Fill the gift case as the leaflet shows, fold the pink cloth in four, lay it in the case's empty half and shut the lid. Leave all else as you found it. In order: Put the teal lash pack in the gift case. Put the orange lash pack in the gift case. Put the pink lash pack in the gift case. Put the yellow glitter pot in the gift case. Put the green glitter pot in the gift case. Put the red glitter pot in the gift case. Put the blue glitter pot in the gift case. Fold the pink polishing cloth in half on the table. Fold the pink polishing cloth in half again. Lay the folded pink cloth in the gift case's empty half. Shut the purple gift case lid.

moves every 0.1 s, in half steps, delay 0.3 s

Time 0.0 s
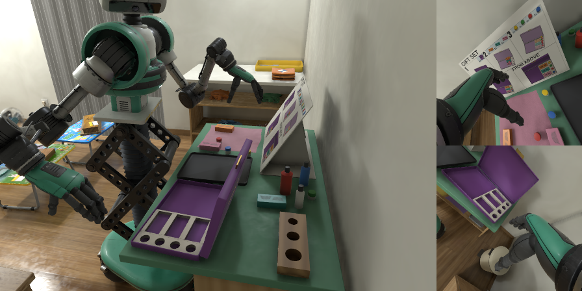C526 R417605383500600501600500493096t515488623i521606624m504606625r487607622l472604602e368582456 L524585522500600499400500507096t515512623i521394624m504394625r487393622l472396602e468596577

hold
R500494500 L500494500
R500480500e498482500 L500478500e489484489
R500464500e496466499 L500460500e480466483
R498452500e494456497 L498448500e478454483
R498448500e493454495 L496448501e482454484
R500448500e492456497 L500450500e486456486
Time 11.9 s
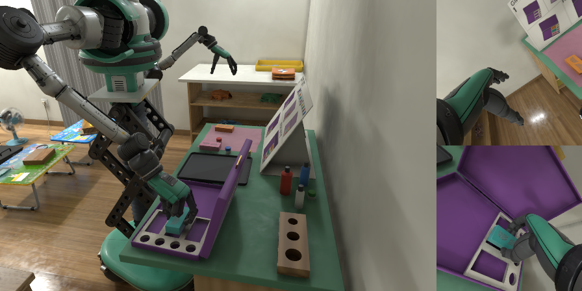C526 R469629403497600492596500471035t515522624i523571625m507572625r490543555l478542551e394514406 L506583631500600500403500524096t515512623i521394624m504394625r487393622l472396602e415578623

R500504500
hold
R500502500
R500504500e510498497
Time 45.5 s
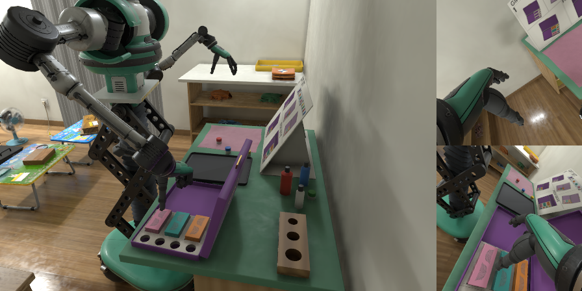C526 R465620419495600506537497593096t515490624i523604625m506604625r490540566l479539559e404515404 L506583631500600500403500524096t515512623i521394624m504394625r487393622l472396602e415579623

R551494575502514496500t500513500i500487500m500488500
R563494593503518494500t500510500i500490500m500488500
R570494602505520493500t500511500i500489500m500488500
R570494602505522493500t500514500i500489500m500488500
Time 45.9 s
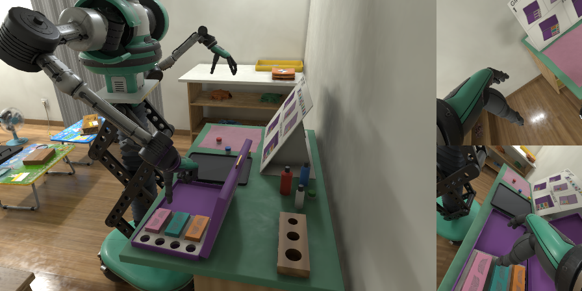C526 R471619429497600507543495590075t515502625i524590626m506594625r490540566l479539559e406515404 L506583631500600500403500524096t515512623i521394624m504394625r487393622l472396602e415579623

R571494604505524493500t500512500i500489500m500488500
R570496600505524493500t500509500i500495500m500490500
R556498580505520493500t500502500i500495500m500495500
R541498558505516493500t500502500m500497500
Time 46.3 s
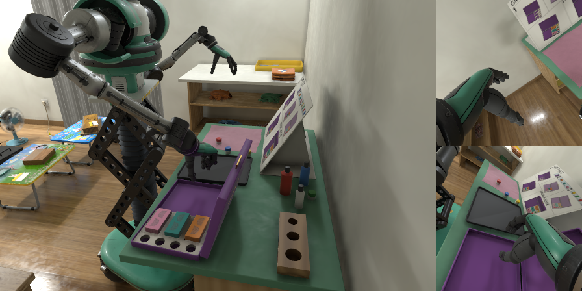C526 R486619451503599510556490582045t515517625i524577626m506578625r490540566l479539559e414519403 L506583631500600500403500524096t515512623i521394624m504394625r487393622l472396602e415579623

R530498546503512494500t500503499i500496499m500498499r500500499
R529500544502512496500t500502500i500499500m500499500r500501500
R531500542502512496500r500500501
R529500540503512494500r500500501
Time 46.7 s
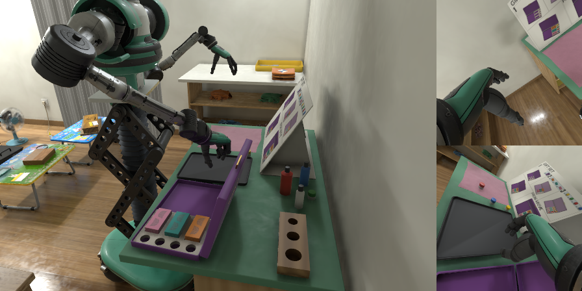C526 R496618465509599512566485574035t515521624i524572625m506572625r490540566l479539559e422524403 L506583631500600500403500524096t515512623i521394624m504394625r487393622l472396602e415579623

R525502538502512496500
R526500536502512496500
R526500532502512496500
R526502532503512494500
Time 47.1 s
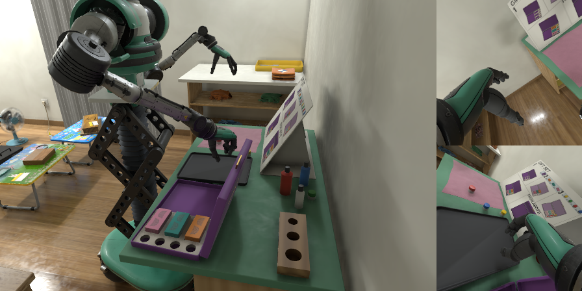C526 R503619474512598513571482568035t515522625i524572626m506572625r490540566l479539559e429528405 L506583631500600500403500524096t515512623i521394624m504394625r487393622l472396602e415579623

R540504549503516494500
R561508576505522493500
R573510592505526491500
R573512594505526491500
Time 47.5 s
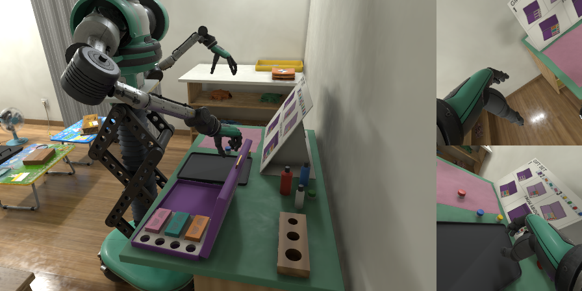C526 R509619483517598513577479560035t515522625i524572626m506572625r490540566l479539559e432537408 L506583631500600500403500524096t515512623i521394624m504394625r487393622l472396602e415579623

R559518576503520492500
R538526549502514496500
R517524524501508496500
R505512509
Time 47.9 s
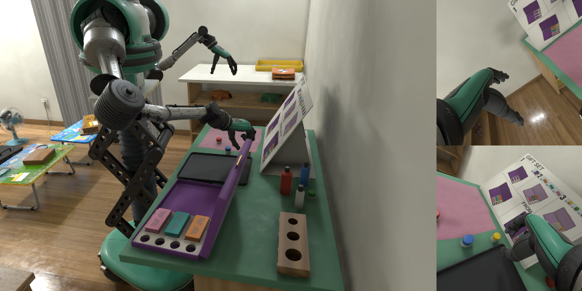C526 R524623502524596514585472546035t515522625i524572626m506572625r490540566l479539559e441557420 L506583631500600500403500524096t515512623i521394624m504394625r487393622l472396602e415579623

hold
R500500500500500500500
R500500500
hold
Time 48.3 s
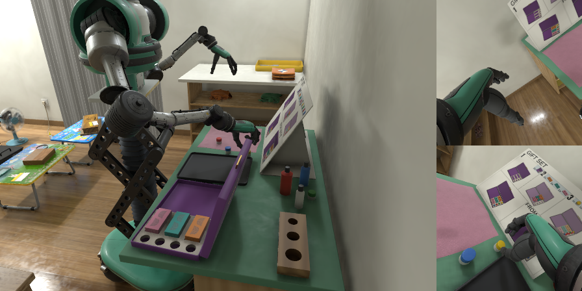C526 R526626505526596513586471542035t515522625i524572626m506572625r490540566l479539559e442562425 L506583631500600500403500524096t515512623i521394624m504394625r487393622l472396602e415579623

hold
R500522498
R500544498
R498540500
R500520502
R500508500
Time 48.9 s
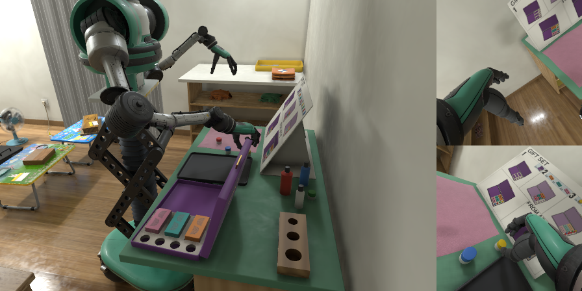C526 R526631505526596513586471542035t515522625i524572626m506572625r490540566l479539559e441564426 L506583631500600500403500524096t515512623i521394624m504394625r487393622l472396602e415579623

Rt500499500
hold
hold
hold
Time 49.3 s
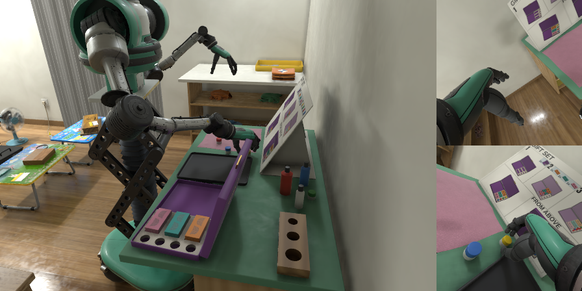C526 R526633505526596513586471542034t516523624i524572626m506572625r490540566l479539559e441566428 L506583631500600500403500524096t515512623i521394624m504394625r487393622l472396602e415579623

Rt499498500
hold
R500502498t499497500
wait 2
Rt499501500i500496500m500497500
Rt499507500i500491500m500492500
Rt499506500i500494500m500494500
Rt500506499i499497499m500497499r500500499
R500498502t501513497i499493498m500495498r500500497l500500498
Rt502518494i499490497m500492497l501500497
